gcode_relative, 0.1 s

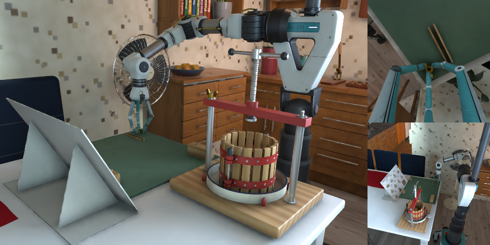R 279 -616 783, 0 -1 -100, 43 -90 1, 15, tips 0 -12 199, 13 7 199, -13 8 199. Base. Camera 1263 419 1234, -75 -60 -28, -63 78 2

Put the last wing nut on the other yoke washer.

G91 G1 X0.1 Y0.0 Z4.5 A0.0 B0.0 C0.0 S0.4
